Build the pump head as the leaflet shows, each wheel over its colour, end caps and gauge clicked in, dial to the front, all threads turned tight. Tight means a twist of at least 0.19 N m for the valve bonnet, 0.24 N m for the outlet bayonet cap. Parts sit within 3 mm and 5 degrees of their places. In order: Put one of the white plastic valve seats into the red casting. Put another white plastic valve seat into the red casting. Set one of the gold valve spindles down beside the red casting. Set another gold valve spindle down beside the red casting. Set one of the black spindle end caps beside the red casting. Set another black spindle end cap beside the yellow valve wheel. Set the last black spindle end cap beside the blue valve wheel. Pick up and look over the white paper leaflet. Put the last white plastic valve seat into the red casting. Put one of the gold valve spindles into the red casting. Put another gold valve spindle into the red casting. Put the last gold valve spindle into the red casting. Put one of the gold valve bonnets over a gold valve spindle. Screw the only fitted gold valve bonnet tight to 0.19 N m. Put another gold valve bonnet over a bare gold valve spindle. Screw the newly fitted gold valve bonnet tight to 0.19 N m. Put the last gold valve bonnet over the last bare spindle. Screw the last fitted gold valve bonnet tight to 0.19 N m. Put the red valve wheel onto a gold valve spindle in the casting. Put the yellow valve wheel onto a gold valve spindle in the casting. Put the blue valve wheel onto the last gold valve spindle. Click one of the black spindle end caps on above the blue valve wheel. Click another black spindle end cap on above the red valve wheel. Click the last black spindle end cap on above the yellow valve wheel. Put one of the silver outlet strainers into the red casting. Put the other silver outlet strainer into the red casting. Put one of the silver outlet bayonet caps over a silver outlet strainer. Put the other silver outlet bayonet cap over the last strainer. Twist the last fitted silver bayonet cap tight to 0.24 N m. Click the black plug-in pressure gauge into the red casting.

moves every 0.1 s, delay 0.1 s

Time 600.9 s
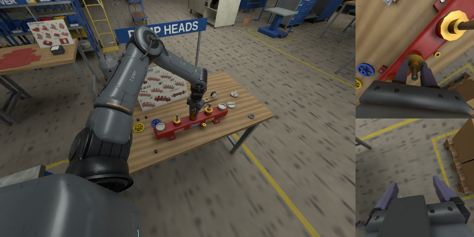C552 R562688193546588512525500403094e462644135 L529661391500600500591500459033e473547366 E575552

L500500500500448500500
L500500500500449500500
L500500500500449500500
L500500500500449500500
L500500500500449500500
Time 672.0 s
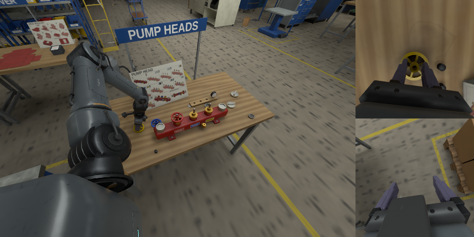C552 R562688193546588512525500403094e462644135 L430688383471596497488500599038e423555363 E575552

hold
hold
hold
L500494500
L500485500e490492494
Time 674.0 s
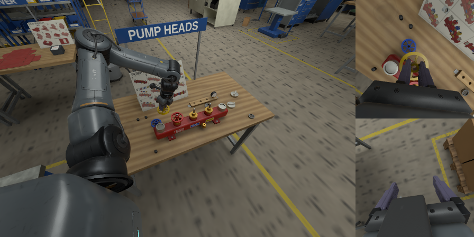C552 R562688193546588512525500403094e462644134 L483645393477595520566500575023e438545365 E575552

L547484509500517499500e535484501
L548485508500518500500e539478498
L549486507500518500500e539481496
L549488508500518499500e537485495
L549489508500518499500e536488494
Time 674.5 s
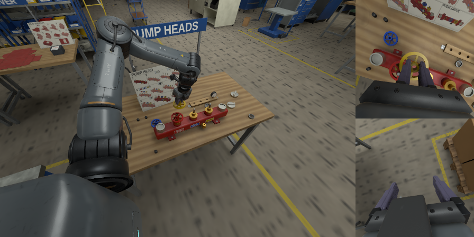C552 R562688193546588512525500403094e463645134 L510637397485595526587501549023e459536364 E575552

L550490508500518499500
L550492508500518500500
L550494508501518500500
L550497507501518499500
L548502507500517499500
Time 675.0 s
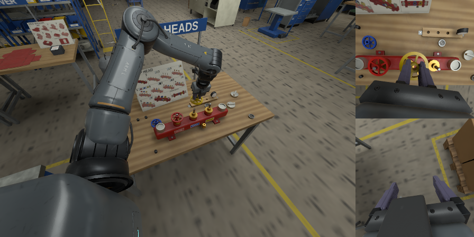C552 R562688193546588512525500403094e462644134 L537633401495595529599501516023e480533358 E575552

L546509508500517500500
L539515507500516500500
L524520504500513499500
L510518502501508499500
L502509501
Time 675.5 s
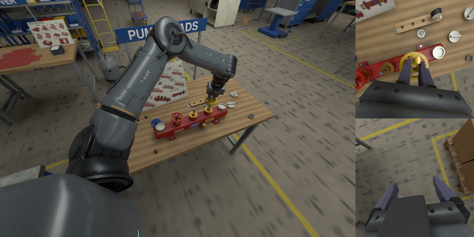C552 R562688193546588512525500403094e462644135 L557640403503596529599500488023e494539355 E575552

L500501501500501500500
hold
hold
hold
hold
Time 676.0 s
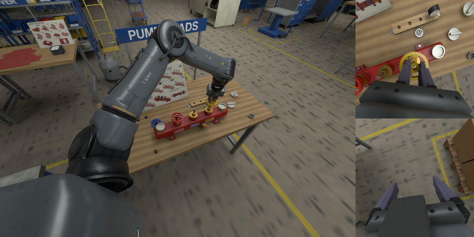C552 R562688193546588512525500403094e462644135 L557641404504595529599500486023e494539355 E575552

L499500500
hold
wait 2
L500505500
L500510500
L500512500
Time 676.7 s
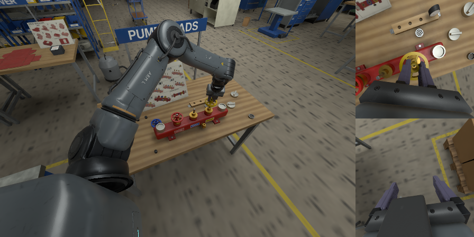C552 R562688193546588512525500403094e462644135 L557643404504595529599500486023e495540355 E575552

L500512500
L500515501
L500519501
L500516500
L500510500
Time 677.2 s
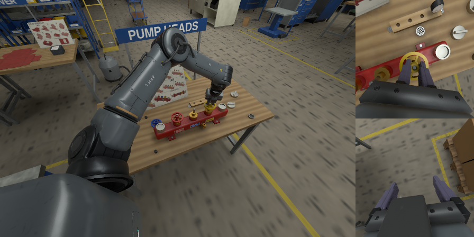C552 R562688193546588512525500403094e462644135 L557651404504596529599500486023e497545356 E575552

L500505500
hold
hold
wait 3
L501500500
hold
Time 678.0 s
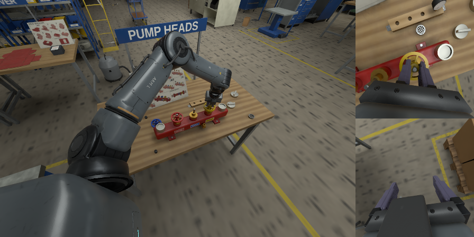C552 R562688193546588512525500403094e462644135 L557653404504595529599500486023e497545356 E575552

hold
hold
L500500500500500500515
hold
hold
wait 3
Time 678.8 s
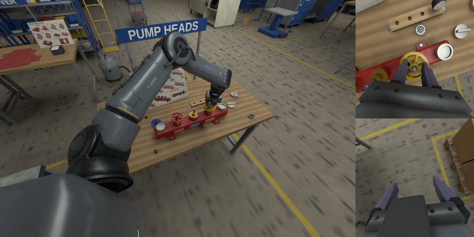C552 R562688193546588512525500403094e462644135 L557653404504595529599500486038e497545356 E575552

L500494500
L499483499
L489476499499500500500
L473475498497500500500
L457480496496500501500
